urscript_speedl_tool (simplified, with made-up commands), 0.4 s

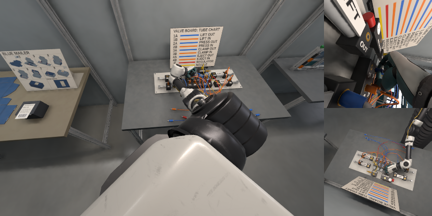R 265 642 651, 74 64 -19, 26 -2 96, 1, tips 15 37 105, 18 60 108, 7 45 63, -10 44 56, -22 42 51. Base. Head -45 60. Camera 695, 0 87 50, 100 0 0

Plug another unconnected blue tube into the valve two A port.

speedl(in_tool([0.005, 0.000, 0.005, 0.00, 0.00, 0.00]), a=5)
rq_move(254)
set_thumb([0.000, 0.000, 0.000])
set_index([0.000, 0.000, 0.000])
set_middle([0.000, 0.000, 0.000])
set_ring([0.000, 0.000, 0.000])
set_little([0.000, 0.000, 0.000])
set_base([0.000, 0.000, 0.000])
set_head([0.00, 0.00])
